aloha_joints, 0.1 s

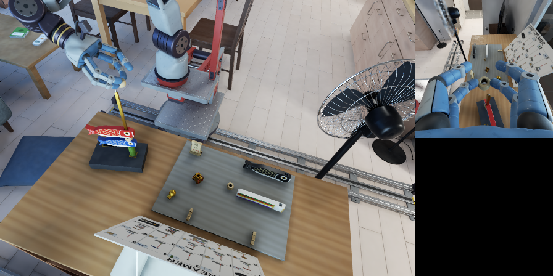R joints 21 14 103 54 92 -33, 773 43 413, 1 86 -50, 100 -2 -1, 42, tips 19 -29 147, 18 29 147, -18 19 144, -18 -18 144. Torso joints 331. Base. Camera 1245 404 854, -62 -12 -78, -30 95 9
[0.359, 0.245, 1.795, 0.950, 1.606, -0.568, 0.33, 0.019, -0.029, 0.147, 0.018, 0.029, 0.147, -0.018, 0.019, 0.144, -0.018, -0.018, 0.144, 0.331, 0.000, 0.000, 0.000]

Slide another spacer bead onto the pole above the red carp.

[0.370, 0.265, 1.784, 0.951, 1.617, -0.576, 0.33, 0.019, -0.029, 0.147, 0.018, 0.029, 0.147, -0.018, 0.014, 0.142, -0.018, -0.013, 0.143, 0.331, 0.000, 0.000, 0.000]
